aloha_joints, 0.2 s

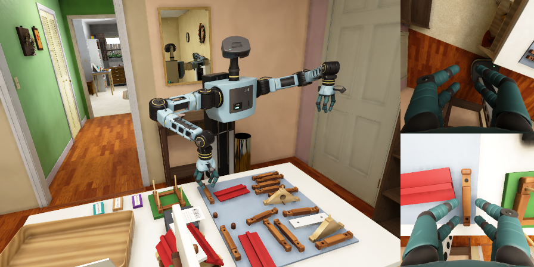R joints 86 100 -104 117 82 -74 128, 335 -448 73, 0 0 -100, -34 -94 0, 27, tips 19 -22 131, 19 21 131, -19 22 131, -19 -21 131. L joints 102 61 -82 99 -81 107 -49, 465 295 302, 0 0 -100, 0 -100 0, 27, tips 19 22 131, 19 -22 131, -19 -22 131, -19 22 131. Torso joints 702. Base. Camera 1081 -997 674, -76 54 -36, 59 80 -5
[1.785, 1.058, -1.430, 1.732, -1.413, 1.873, -0.863, 0.24, 0.019, 0.022, 0.131, 0.019, -0.022, 0.131, -0.019, -0.022, 0.131, -0.019, 0.022, 0.131, 1.500, 1.747, -1.822, 2.045, 1.429, -1.284, 2.232, 0.24, 0.019, -0.022, 0.131, 0.019, 0.021, 0.131, -0.019, 0.022, 0.131, -0.019, -0.021, 0.131, 0.702, 0.000, 0.000, 0.000]

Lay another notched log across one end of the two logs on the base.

[1.785, 1.058, -1.430, 1.732, -1.412, 1.873, -0.863, 0.24, 0.019, 0.022, 0.131, 0.019, -0.022, 0.131, -0.019, -0.022, 0.131, -0.019, 0.022, 0.131, 1.493, 1.740, -1.831, 2.041, 1.429, -1.265, 2.243, 0.24, 0.019, -0.021, 0.131, 0.019, 0.022, 0.131, -0.019, 0.021, 0.131, -0.019, -0.021, 0.131, 0.702, 0.000, 0.000, 0.000]
